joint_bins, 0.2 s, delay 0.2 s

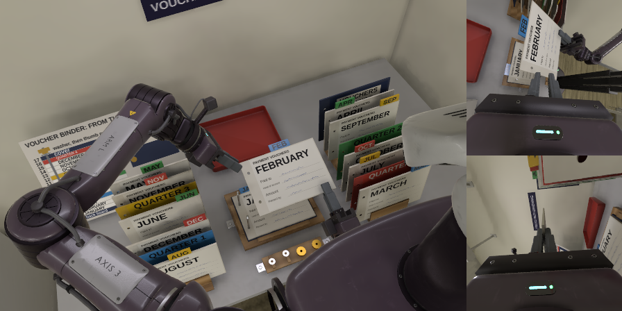R joints -21 18 -48 93 59 34 -72, 406 -112 184, 96 1 29, 29 0 -96, 4. L joints 95 42 -104 86 -63 42 -117, 494 96 292, -27 -59 -76, -92 -7 38, 16. Torso joints 832. Base. Camera 6 198 1034, 56 -12 -82, -33 -94 -9

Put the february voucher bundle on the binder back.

130 125 130 122 122 114 128 1 121 130 121 142 140 92 120 36 128 128 128 128
